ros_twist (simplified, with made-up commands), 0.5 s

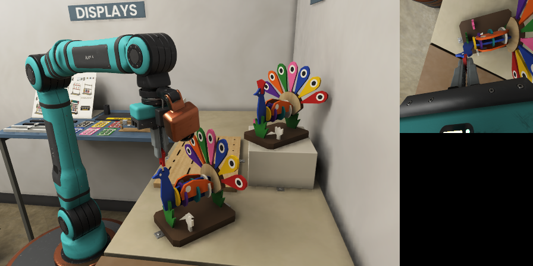R 382 -454 1082, 0 0 -100, 95 32 0, 5. Camera 332 -1068 1351, 22 91 -35, 97 -24 -4

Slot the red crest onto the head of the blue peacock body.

twist: {linear: {x: 0.001, y: -0.001, z: -0.020}, angular: {x: 0.00, y: 0.00, z: 0.00}}
gripper: {position: 0.000}
